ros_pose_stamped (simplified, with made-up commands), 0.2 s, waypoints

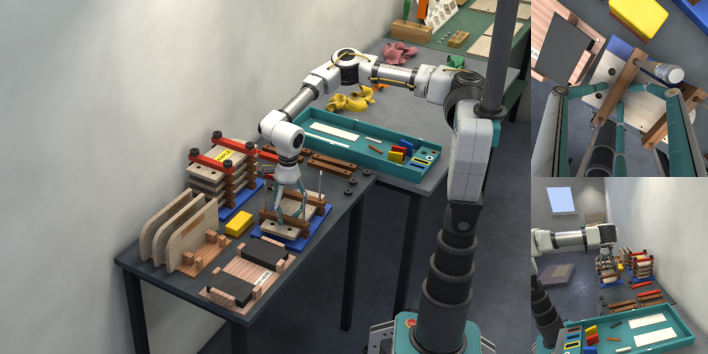R 542 25 67, 1 5 -100, -25 -97 -5, 42, tips 0 -31 199, 21 15 198, -21 15 198. Base. Camera 250 1748 1437, 17 -80 -57, -98 -20 0
pose: {position: {x: 0.5421, y: 0.0247, z: 0.0671}, orientation: {x: -0.991, y: 0.128, z: -0.004, w: 0.026}}
gripper: {position: 0.0423}
thumb: {thumb_x: 0.0000, thumb_y: -0.0312, thumb_z: 0.1990}
index: {index_x: 0.0213, index_y: 0.0146, index_z: 0.1983}
middle: {middle_x: -0.0211, middle_y: 0.0147, middle_z: 0.1982}
base: {forward: 0.0000, left: 0.0000, turn_left: 0.000}

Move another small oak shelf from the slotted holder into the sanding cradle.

pose: {position: {x: 0.5422, y: 0.0246, z: 0.0760}, orientation: {x: -0.987, y: 0.156, z: -0.006, w: 0.027}}
gripper: {position: 0.0451}
thumb: {thumb_x: 0.0000, thumb_y: -0.0301, thumb_z: 0.1995}
index: {index_x: 0.0249, index_y: 0.0146, index_z: 0.1994}
middle: {middle_x: -0.0250, middle_y: 0.0147, middle_z: 0.1993}
